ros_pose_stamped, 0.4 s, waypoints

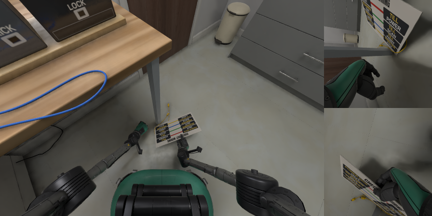R 443 -148 169, 91 17 -37, -25 -47 -84, 0, tips 16 41 124, 21 54 125, 5 54 125, -12 51 121, -28 51 109. L 515 166 162, 47 41 -78, -55 83 10, 17, tips 15 -24 124, 15 -69 126, 6 -43 74, -10 -40 66, -21 -39 60. Base. Head 0 36. Camera 286 0 984, 43 0 -90, 0 -100 0
right_pose: {position: {x: 0.4430, y: -0.1481, z: 0.1692}, orientation: {x: -0.735, y: 0.381, z: -0.443, w: 0.344}}
right_gripper: {position: 0.0000}
right_thumb: {thumb_x: 0.0156, thumb_y: 0.0414, thumb_z: 0.1239}
right_index: {index_x: 0.0211, index_y: 0.0544, index_z: 0.1248}
right_middle: {middle_x: 0.0051, middle_y: 0.0536, middle_z: 0.1248}
right_ring: {ring_x: -0.0119, ring_y: 0.0512, ring_z: 0.1205}
right_little: {little_x: -0.0276, little_y: 0.0510, little_z: 0.1086}
left_pose: {position: {x: 0.5154, y: 0.1657, z: 0.1616}, orientation: {x: -0.259, y: 0.907, z: 0.139, w: 0.300}}
left_gripper: {position: 0.0168}
left_thumb: {thumb_x: 0.0153, thumb_y: -0.0241, thumb_z: 0.1245}
left_index: {index_x: 0.0152, index_y: -0.0687, index_z: 0.1256}
left_middle: {middle_x: 0.0065, middle_y: -0.0431, middle_z: 0.0740}
left_ring: {ring_x: -0.0099, ring_y: -0.0404, ring_z: 0.0664}
left_little: {little_x: -0.0209, little_y: -0.0391, little_z: 0.0598}
base: {forward: 0.0000, left: 0.0000, turn_left: 0.000}
head: {pan: -0.001, tilt: 0.621}

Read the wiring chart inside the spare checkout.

right_pose: {position: {x: 0.4462, y: -0.1436, z: 0.1773}, orientation: {x: -0.737, y: 0.378, z: -0.442, w: 0.346}}
right_thumb: {thumb_x: 0.0190, thumb_y: 0.0723, thumb_z: 0.1079}
right_index: {index_x: 0.0194, index_y: 0.0336, index_z: 0.1142}
right_middle: {middle_x: 0.0048, middle_y: 0.0479, middle_z: 0.1220}
right_ring: {ring_x: -0.0123, ring_y: 0.0486, ring_z: 0.1192}
right_little: {little_x: -0.0276, little_y: 0.0509, little_z: 0.1086}
left_pose: {position: {x: 0.5154, y: 0.1656, z: 0.1616}, orientation: {x: -0.259, y: 0.908, z: 0.139, w: 0.300}}
left_gripper: {position: 0.0169}
left_thumb: {thumb_x: 0.0154, thumb_y: -0.0240, thumb_z: 0.1245}
left_index: {index_x: 0.0150, index_y: -0.0689, index_z: 0.1256}
left_middle: {middle_x: 0.0064, middle_y: -0.0431, middle_z: 0.0741}
left_little: {little_x: -0.0205, little_y: -0.0391, little_z: 0.0590}
base: {forward: 0.0001, left: 0.0002, turn_left: 0.000}
